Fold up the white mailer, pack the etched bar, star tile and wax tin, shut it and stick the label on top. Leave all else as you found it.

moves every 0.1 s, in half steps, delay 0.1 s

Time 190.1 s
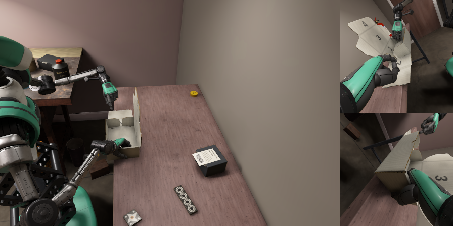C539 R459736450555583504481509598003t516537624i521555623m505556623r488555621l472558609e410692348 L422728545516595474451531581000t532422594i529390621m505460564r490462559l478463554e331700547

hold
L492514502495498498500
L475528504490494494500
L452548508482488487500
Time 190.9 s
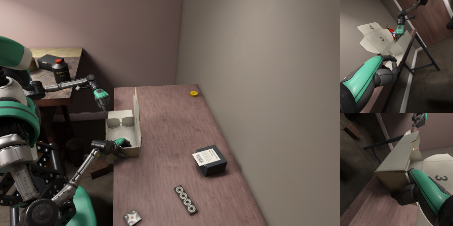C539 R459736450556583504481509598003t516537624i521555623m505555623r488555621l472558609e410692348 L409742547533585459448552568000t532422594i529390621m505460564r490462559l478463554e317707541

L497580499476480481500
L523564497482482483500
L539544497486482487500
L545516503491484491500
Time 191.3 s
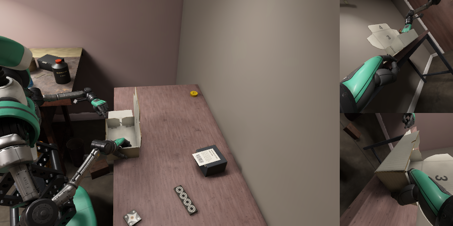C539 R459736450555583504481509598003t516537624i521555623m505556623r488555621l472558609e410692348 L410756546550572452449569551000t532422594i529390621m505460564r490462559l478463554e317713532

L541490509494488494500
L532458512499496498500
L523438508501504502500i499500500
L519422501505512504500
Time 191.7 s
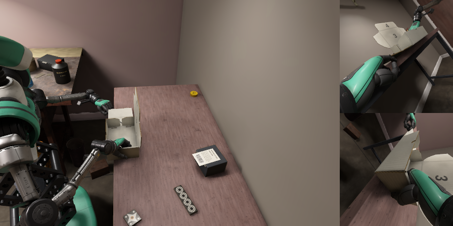C539 R459736450555583504481509598003t516537624i521555623m505556623r488555621l472558609e410692348 L417752547555569453448573545000t532422594i529390621m505460564r490462559l478463554e322714531

L522418490506520506500
L528418480507526508500
L536422474508530507500e542470536
L544430465508532502500i500499500e555470530
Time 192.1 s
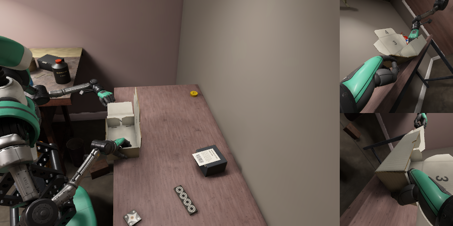C539 R459736450555583504481509598003t516537624i521555623m505555623r488555621l472558609e410692348 L421736545545573449452568556000t532422594i528391621m505460564r490462559l478463554e324711536

L552440458506530499500
L560452451506528494500
L564460447507528492500i500497499
L566468441505526488500
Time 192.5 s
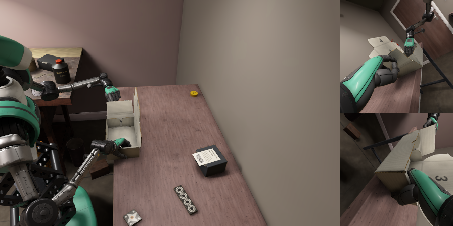C539 R459736450555583504481509598003t516537624i521555623m505555623r488555621l472558609e410692348 L431724536535575444467566568000t532422594i528392622m505460564r490462559l478463554e337705540

L564478442503524489500
L552488454502518492500i500498499
L536494467502512495500
L518500483501506497500
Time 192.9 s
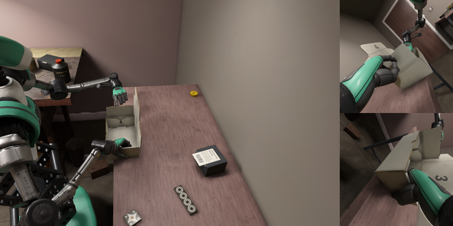C539 R459736450555583504481509598003t516537624i521555623m505555623r488555621l472558609e410692348 L442720525531574441482566573000t532422594i529390621m505460564r490462559l478463554e352701537

Li500499500
hold
hold
Lt500502503i500501501m500500501
Lt499515515i498502501m500502511r500502505l500501501
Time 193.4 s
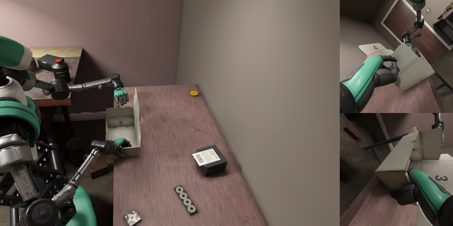C539 R459736450555583504481509598003t516537624i521555623m505555623r488555621l472558609e410692348 L443719524531574440485566574000t532422594i529389621m505460564r490462559l478463554e355700536

Lt494544530i496503502m500490541r499501529l502505512
L504502500t488571527i494504502m499459556r498474557l500494540
Lt486571513i494503502m499435545r497437555l496459552
Lt488548500i497502501m499445520r498437531l493433534
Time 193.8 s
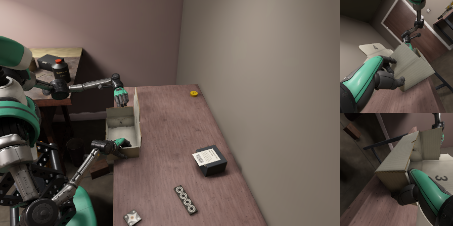C539 R459736450555583504481509598003t516537624i521555623m505555623r488555621l472558609e410692348 L443719524531574440485566574046t524477627i524393624m505438616r489453606l477465584e355700536

Lt493524496i498501501l496446509
Lm500490499r500484498l497475495
Li499500500r500491498l499489495
Lt500501500i499501501m500499500r500495499
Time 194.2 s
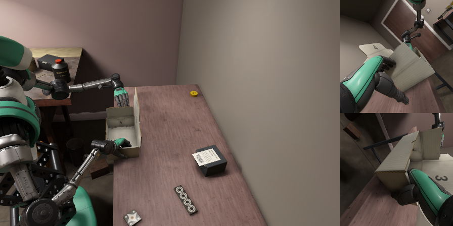C539 R459736450555583504481509598003t516537624i521555623m505555623r488555621l472558609e410692348 L443719524531574440485566574096t515512623i521395624m504395625r487398622l473404606e355700536

L504500498t500499500i499501500
L503500494i500503501m500501500r500501500l500499500
L503498489t500496501i500503501r500502500
L502496483i501503501r500501500l500501500
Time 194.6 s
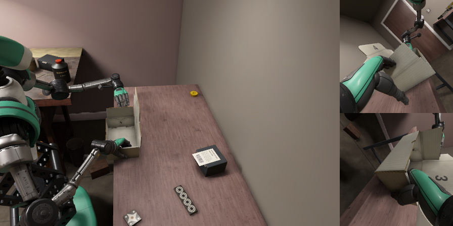C539 R459736450555583504481509598003t516537624i521555623m505555623r488555621l472558609e410692348 L443719523531574440484566574096t515511623i520397625m504395625r487395622l472398603e355700536

L502496478t500496501m500505500r500504500l500501501
L503496476t500493502i501502500m500502500r500506500l500503502
L503494476t500481504i500508502m500504501
L503496476t501469503i500514502m500507501r500504500l500504502
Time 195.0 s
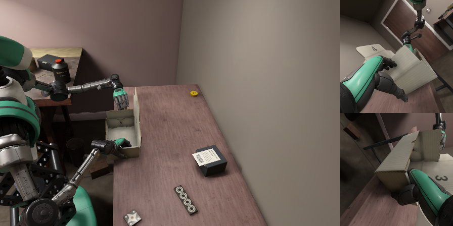C539 R459736450555583504481509598003t516537624i521555623m505555623r488555621l472558609e410692348 L443718519531574440484566574089t515504625i520403626m504398625r487400622l472400605e353702535

L505500477t501469500i500514501m500508500l500502501
L507506476t501469496i500515500m500508500
L507510476t501485496i501509499m500505500r500502500l500502501
L507514476t499515498i501505497m500515499r500518500l500514503
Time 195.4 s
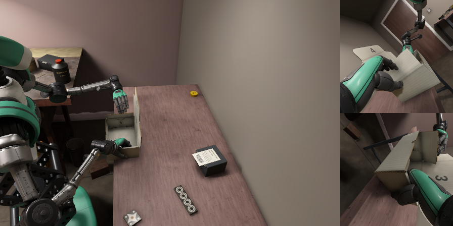C539 R459736450556583504481509598003t516537624i521555623m505555623r488555621l472558609e410692348 L444717514531574440485566573038t516466625i520419628m504407626r488403621l472402606e353703534

L508518477t499527500i502496497m500508499r500512500l500509503
L508522477t499517500i502498498m500507500r500510500
L508524477503500501500t499507500i502498499m500503500r500503500l500504500
L507524480506500499500t500503500i501497500m499500500r500501500l501503500
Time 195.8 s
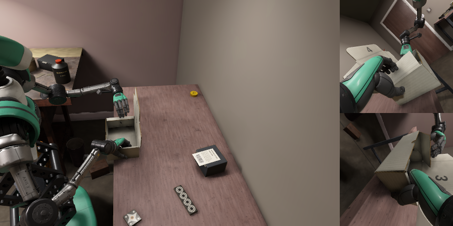C539 R459736450555583504481509598003t516537624i521555623m505555623r488555621l472558609e410692348 L445720510531574440484566573052t515486625i521419624m504418625r488417622l472412609e353705531

L507524483509498500500t500505500i501494500m500497500r500497500l501499500
L505524488514498501500t500502499i500497500m500499500r500499500l500499500
L506522490520498503500l500501500
L504518491528500505500t500499500i499501501m500501500l500501500e492494515
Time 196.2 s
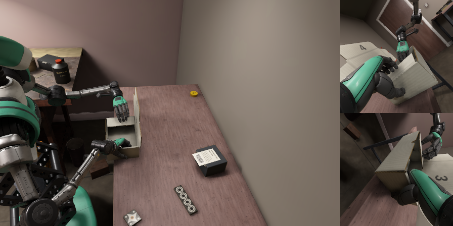C539 R459736450556583504481509598003t516537624i521555623m505555623r488555621l472558609e410692348 L445725507531578446484560578058t515489624i522415624m504416625r488416622l473414609e352706530

L505518493533500507500t500497500i499503501r500505500l500505500
L506516494533500507500t500492500i499506501m500502500
L507516496531498506500
L505514497528500505500t500493500i500505500m500502500r500503500l500502500
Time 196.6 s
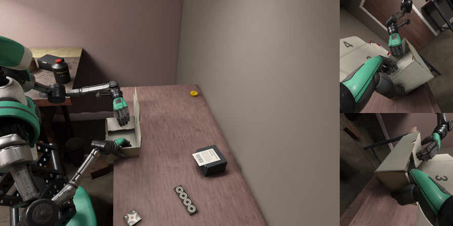C539 R459736450556583504481509598003t516537624i521555623m505555623r488555621l472558609e410692348 L446728506527589465481541589052t515485624i521418625m504418625r488421622l472419609e351705533

L506516499526500506500i500505500m500502500r500503500l500503500
L507516501523500505500t500495500i500505500m500503500r500503500l500503500
L507516501521500505500t500495500i500505500m500503500r500503500l500503500
L505514502518500504500t500495499i500505499m500503499r500503500l500503500
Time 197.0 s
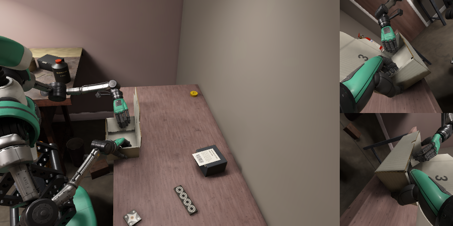C539 R459736450556583504481509598003t516537624i521555623m505555623r488555621l472558609e410692348 L446731507524595481480524595045t515481624i521421625m504421625r488424622l472423609e352703535

L506514503518500504500t500495499i500505500m500503500r500503500l500503500
L505512504518500504500t500495499i500505500m500503500r500503500
L505510504516500505500t500496500i500505500l500502500
L505510504515500503500t500495500i500505500m500503500r500502500l500502500
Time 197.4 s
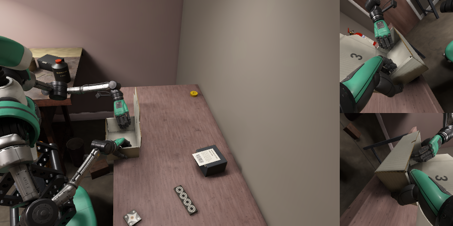C539 R459736450556583504481509598003t516537624i521555623m505555623r488555621l472558609e410692348 L446733508521597494480511597037t515477624i521425625m504424625r488428622l472426609e354701535

L505508504514500504500t500494499i500506499m500503499r500502500l500503500
L505508504513500502500t501492498i500506499m500504499r500503500l500503500
L505506504511500503500t501492498i500507499m500504499r500503500l500503500
L502506504511500503500t501492498i500507499m500503500
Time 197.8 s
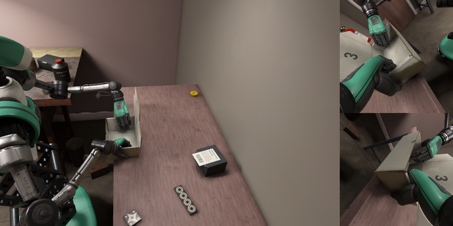C539 R459736450555583504481509598003t516537624i521555623m505555623r488555621l472558609e410692348 L447734509519598503479501598028t516471623i521429625m504428624r488431622l472429609e355700536

L502506504511500503500t500492498i500506499m500503500r500502500l500502500
L503508505513500502500t500492498i500507499
L503510505514500504500t501491498i500509499m500503500r500503499
L503510505514500504500t501490497m500504499l500501500
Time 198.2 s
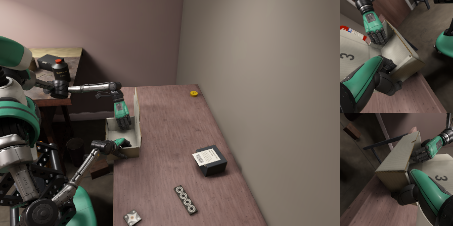C539 R459736450555583504481508598003t516537624i521555623m505556623r488555621l472558609e410692348 L447734509518598511480493598024t516469623i521430625m504430624r488432622l472431609e356699536

L504512507515500503500t501489497i499510498
L503512505518498504500t500487496i499511497
L503512505519498506500t500486496
L504512507519498506500t500484495i500511498m500504499
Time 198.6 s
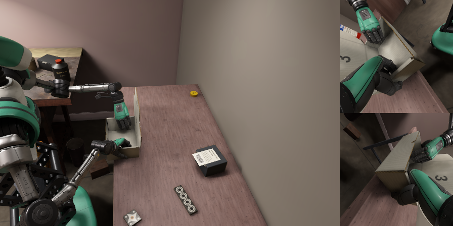C539 R459736450556583504481508598003t516537624i521555623m505556623r488556621l472558609e410692348 L447734509516597520479483596024t516470623i521431624m504431624r488434621l472432609e357698536

L504512507516500505500t501483494
L504512507514500504500t501482494i500511498m500504499
L502514508t501480493m500505499
Li500512498r500502500
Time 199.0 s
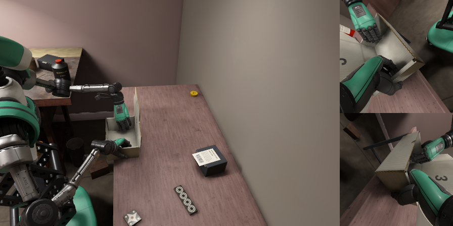C539 R459736450556583504481508598003t516537624i521555623m505556623r488556621l472558609e410692348 L447734509514595528480475595024t516470623i521431624m504431623r488435621l472432609e360697536

L501514511501498502500t501478492
L502512512495498498500t501477491i500513497
L502512512487500498500
L502512512482500496500t501476490i500514496m501506499r500502499
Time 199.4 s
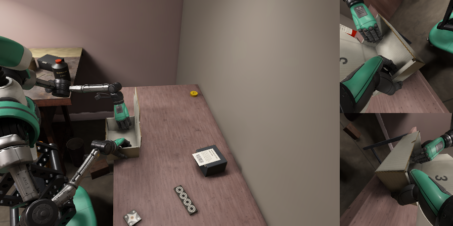C539 R459736450555583504481508598003t516537624i521555623m505556623r488556621l472558609e410692348 L447734509515596524479479596023t516469623i521431624m504431624r488435621l472432609e359697536

L502510512478500496500
L502510512475500495500t501476490i500516496m501507498r500504499
L501510511475500495500t502475490i499518495m500509498l501503500
L502508508477498495500t502476490i499518495r501505499
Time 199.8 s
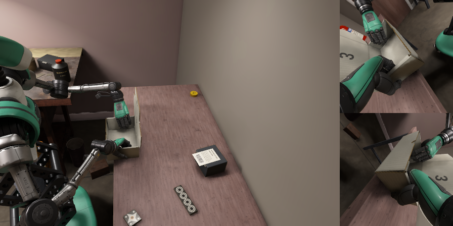C539 R459736450555583504481509598003t516537624i521555623m505555623r488555621l472558609e410692348 L446735510519598508480496598016t515465621i521433624m505433624r487435621l472432609e356699536

L503506505479498495500t502476491i499517495m500509498r501506498l500503500
R500524496 L504506500484500495500t503477490i500516495m500508497r501506498l500503500
Lt503478491i500513496m500507498r500505498l500503500
L504504495496500500500t504477489i500514495l500503500
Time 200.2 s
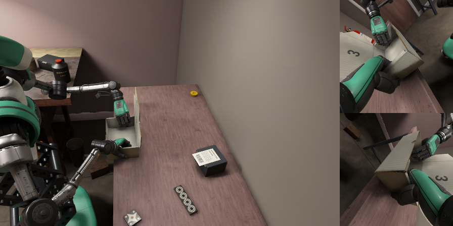C539 R459736450556583503481509598003t516537624i521555623m505555623r488555621l472558609e410692348 L446735511523597496479509597004t515459620i521441623m504439623r488439620l472436609e353701536

Lt504476489i499514495m500507498r500505498
Lt504474487i499515494m500507497l500503499
Ll501503499
L506506494500500500500t505473486r501505498
L505506493505500502500
L505506493511500503500l500502500
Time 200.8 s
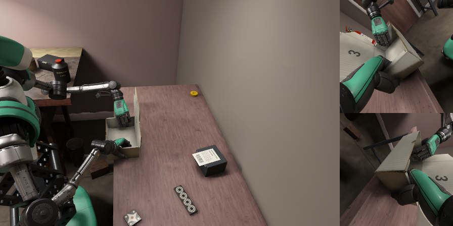C539 R459736450556583503481509598003t516537624i521555623m505555623r488555621l472558609e410692348 L446735511522597495479509597003t515459621i521441624m504440624r488439620l472438609e353701536

L506506490516500505500m501507496
L506506490519500506500
L506506490522500506500
L506508490522500506500
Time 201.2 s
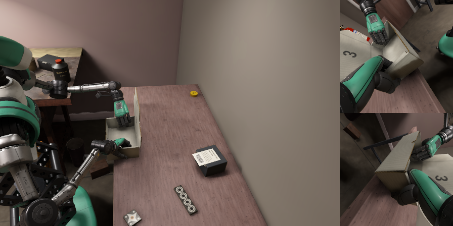C539 R459736450556583503481509598003t516537624i521555623m505555623r488555621l472558609e410692348 L446735511520598506479498598003t515460621i521441624m504441623r488440620l472440609e354700537

L505508488523500505500
L505508488522500506500
L506508490522500506500
L504508491516500505500m500505498r499502500l500499500
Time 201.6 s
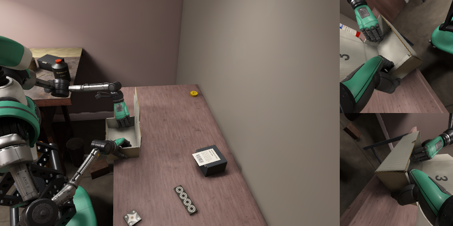C539 R459736450556583503481509598003t516537624i521555623m505555623r488555621l472558609e410692348 L446735511516596522479482596004t516461622i521442624m505441622r489442619l473440609e358698537

L504508491511500503500
L503508494
L504508495498502501500
L503508496490502499500t504470484r501502500l500501500
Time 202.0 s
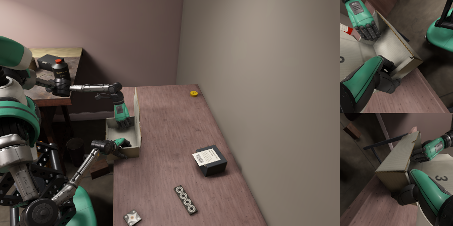C539 R459736450556583503481509598003t516537624i521555623m505555623r488555621l472558609e410692348 L446734511513594530479473594004t516461622i521442623m504442622r488443619l473439609e360696536

L504508498482500496500
L502508499479500495500
L502508499477500495500
L503506501477500495500r500504499l500499500
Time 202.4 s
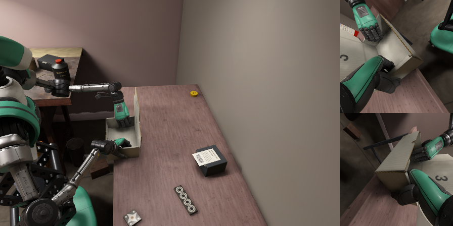C539 R459736450556583503481509598003t516537624i521555623m505555623r488555621l472558609e410692348 L446735511516596521479483596004t516461622i521442623m504442622r488443620l473440609e357698537

L504506500475500495500
L504506500477500495500t504471485r500505498
L504506498477500495500r500506498l500501500
L504506498480500497500
